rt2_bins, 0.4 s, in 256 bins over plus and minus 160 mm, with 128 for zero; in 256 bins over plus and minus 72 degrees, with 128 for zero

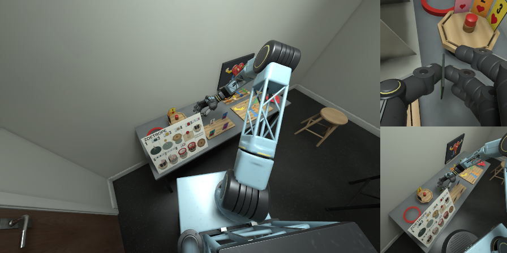R 695 25 149, -13 78 -61, 99 16 -1, 0, tips 0 -12 176, 30 24 178, 0 8 177, -30 24 178. Camera 13 192 917, 59 -8 -81, -14 -99 0

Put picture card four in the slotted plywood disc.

0 176 180 144 125 127 101 255 128 128 128 128 128 128 128 128 128 128 128 128
